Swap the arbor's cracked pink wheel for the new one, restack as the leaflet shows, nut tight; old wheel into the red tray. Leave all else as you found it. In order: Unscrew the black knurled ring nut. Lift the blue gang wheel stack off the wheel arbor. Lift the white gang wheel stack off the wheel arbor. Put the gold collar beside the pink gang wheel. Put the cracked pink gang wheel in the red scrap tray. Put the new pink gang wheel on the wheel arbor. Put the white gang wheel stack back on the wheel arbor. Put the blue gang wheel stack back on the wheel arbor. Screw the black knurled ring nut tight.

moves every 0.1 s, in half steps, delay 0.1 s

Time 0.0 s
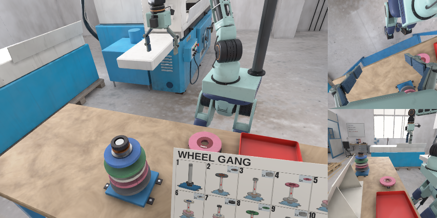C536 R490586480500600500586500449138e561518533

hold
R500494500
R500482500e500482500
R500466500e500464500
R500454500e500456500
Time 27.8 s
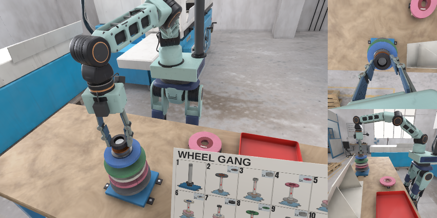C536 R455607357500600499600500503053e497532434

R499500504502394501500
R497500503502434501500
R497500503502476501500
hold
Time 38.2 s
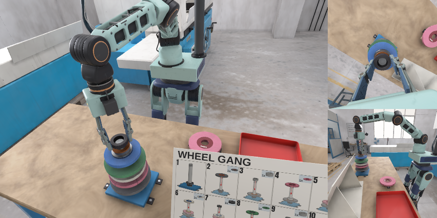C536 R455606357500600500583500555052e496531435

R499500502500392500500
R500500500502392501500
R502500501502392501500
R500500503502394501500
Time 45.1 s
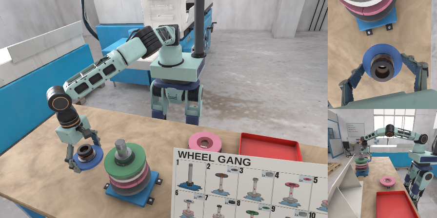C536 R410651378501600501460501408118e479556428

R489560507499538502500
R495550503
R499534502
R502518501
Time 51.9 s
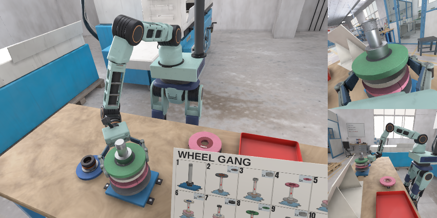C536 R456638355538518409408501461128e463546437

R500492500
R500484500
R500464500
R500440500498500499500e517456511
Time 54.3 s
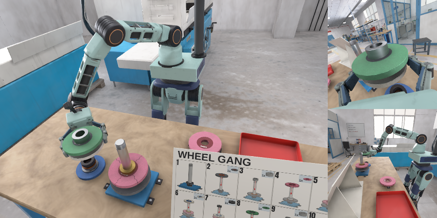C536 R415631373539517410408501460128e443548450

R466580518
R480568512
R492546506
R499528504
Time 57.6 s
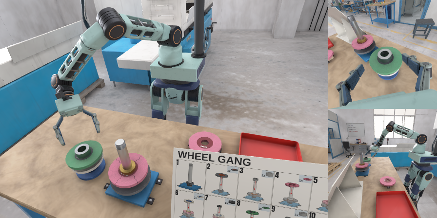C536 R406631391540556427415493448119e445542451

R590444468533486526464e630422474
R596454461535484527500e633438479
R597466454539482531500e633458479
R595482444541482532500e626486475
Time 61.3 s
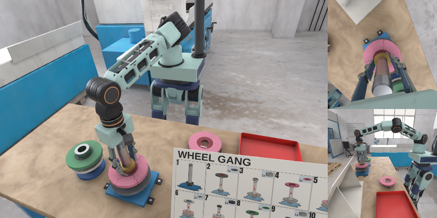C536 R455633357500600500440500420055e504547428

R500410500e494472510
R500408500
R500410500
R500418500
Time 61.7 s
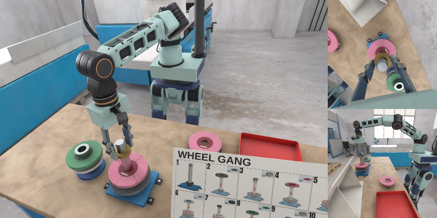C536 R455613357500600500440500420055e503540431

R504430501
R521454502
R543478505
R572504508
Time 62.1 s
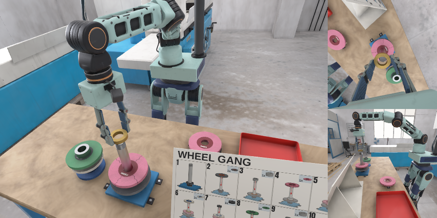C536 R457598357500600500440500420055e501535433

R592520515e585482520
R596534526e596482526
R594544535e592480533
R587550542e584482537
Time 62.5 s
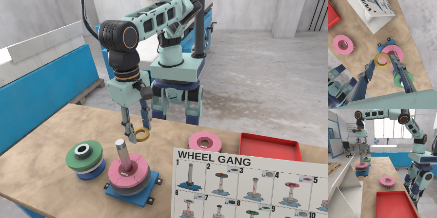C536 R472601360500600500440500420055e518531437

R585554548e579484540
R582554551e572486542
R581556553e566490543
R580560554e562494542
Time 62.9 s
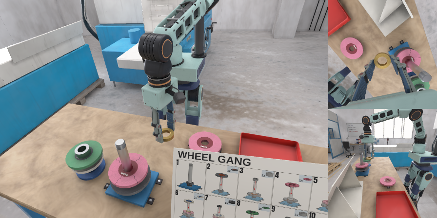C536 R491612369500600500440500420055e535527446

R577558555e557496541
R577560555e555498541
R576560556e552502541
R574560555e547506540
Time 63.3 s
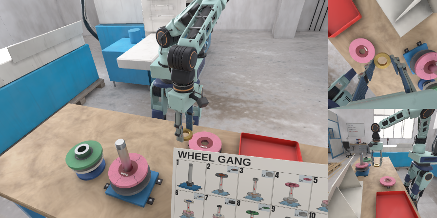C536 R510627383500600500440500420055e548526456

R574564552e546510536
R566564546e539514528
R554564538e531518519
R533554526e520518507
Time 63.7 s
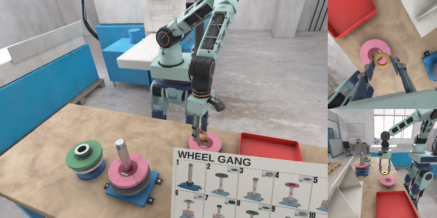C536 R526641394499600500440500420055e558528463

R515538513e510514498
R505518504e503508497
Re501504498
hold
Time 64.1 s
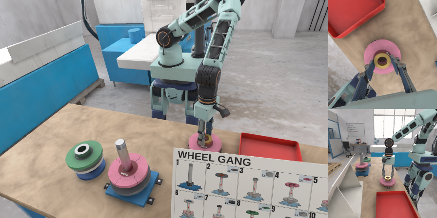C536 R530650398499600501440500420055e561531464

R500498500498500499500
hold
hold
hold
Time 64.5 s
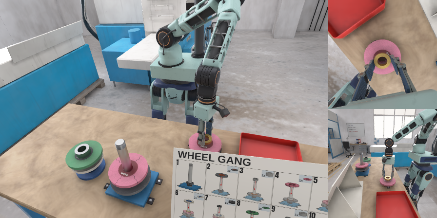C536 R530650398500600500440500420055e561531464

R500506500
R500514500
R498516499
R498510499
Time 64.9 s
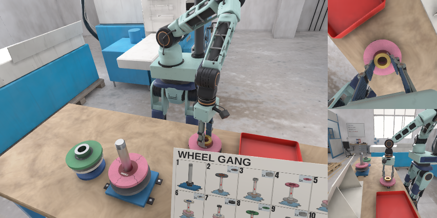C536 R530652398500600500440500420055e561532463

R500508500
R502508501500500500515
hold
hold
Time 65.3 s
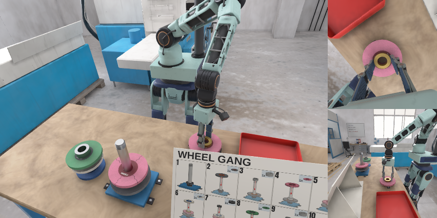C536 R530654398500600500440500420057e561533462

R499502502
R499498502
R500486500
R498472499
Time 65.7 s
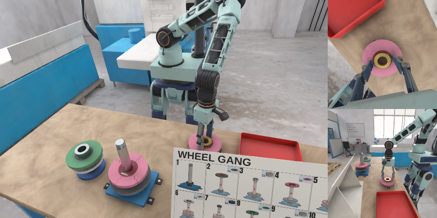C536 R530654398500600500440500420070e561533462

R491464498496502505500
R480462496488504511500
R457462495476504519500e526484550
R434462491467508527500e532488558
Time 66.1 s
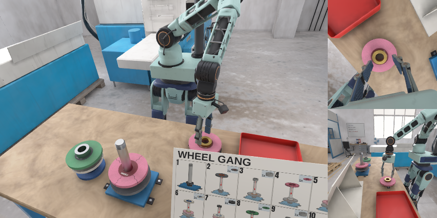C536 R527646397495600494439492421070e562529467

R417464487463510531500e530494554
R409468483463510531500e525504542
R410470479463510534500e525514532
R417470474462510536460e529524522
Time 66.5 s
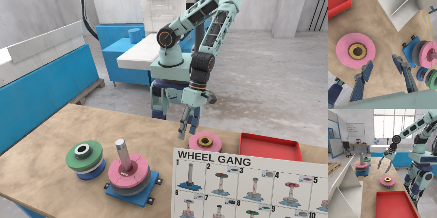C536 R509639394472591468440458432070e567527477

R423470467462508536460e532538511
R429470461463508537460e533552502
R437474457465508538460
R442482457465506541469
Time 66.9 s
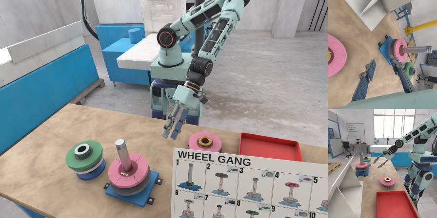C536 R493632387449569449451428452043e572533480

R447498466465502538500e513566463
R454510474465498536500e497554451
R462524483464490533500e497574445
R464536493464484533500e509618455
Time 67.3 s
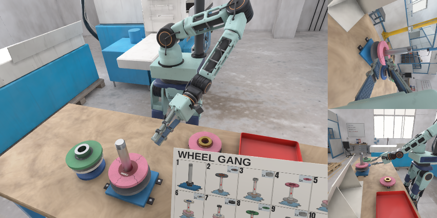C536 R482632380434537435474407474019e576547473

R467544501467480530500
R471546507471482525500
R475538511476486519500
R482530509484490513500
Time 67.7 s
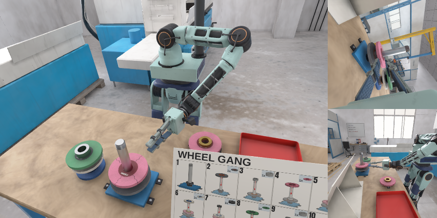C536 R475640380437510423494400492019e577575466

R490516505492496506500
hold
hold
hold
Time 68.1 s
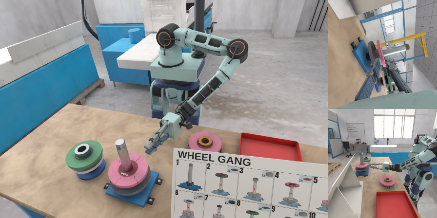C536 R473644381441500420500400500019e576588465

hold
R489502488
R477504478501500498500
R471504470e479512475
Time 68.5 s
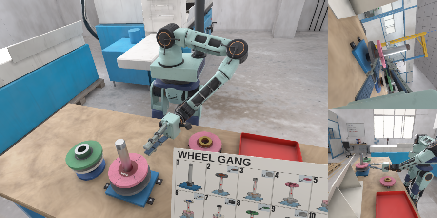C536 R472644380440500420500400500019e575588464

R472502465e479512475
R474502465e478510473
R478500471e482504477
R487500484e489504488
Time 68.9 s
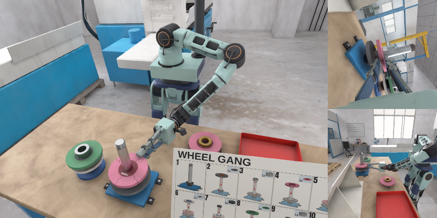C536 R465645372440501420499400500019e571590458

hold
hold
R502500501500500500481
hold
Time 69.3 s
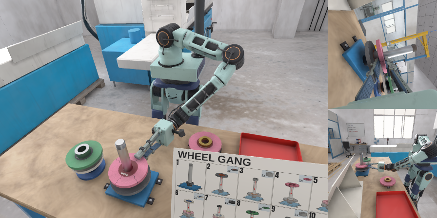C536 R464645371440501420499400500019e569591457

R500500500
hold
hold
hold
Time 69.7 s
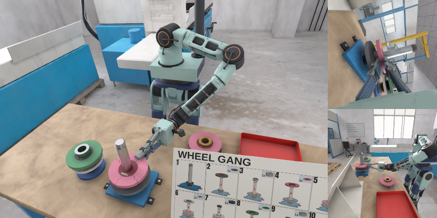C536 R465645371440501420499400500013e569591457

R500500500
R500496500499500502500
R500488500497500503500
R500472500
R500454500496500502500
R499442502
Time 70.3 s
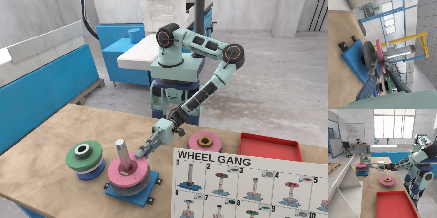C536 R465642371441500420500400500012e570589457

R500434500496500502500e510462506
R500428500e512460510
R499430502e509456508
R499430502
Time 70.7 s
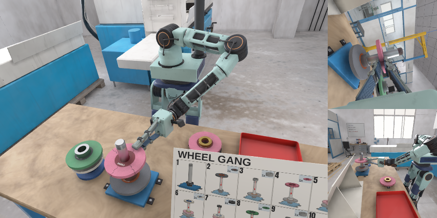C536 R465629371441500420500400500012e572579458

R499430502
R499428502e504458511
R499430502e504462514
R500432500e504456514
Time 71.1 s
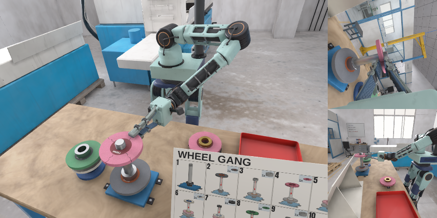C536 R465615371441500419500400500012e572567460

R503436500497502503500
R511448499507498504500
R520462498519494506500
R528460498527492505500
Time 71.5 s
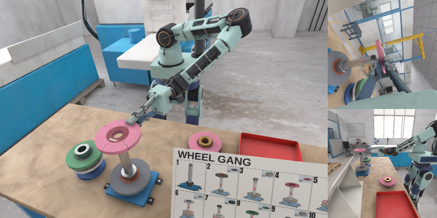C536 R466602371441502419500400497012e572554463

R541456495532490506500
R544456495532490506500e482402561
R541464495532490506500e478416557
R538474495532490506500e473426551
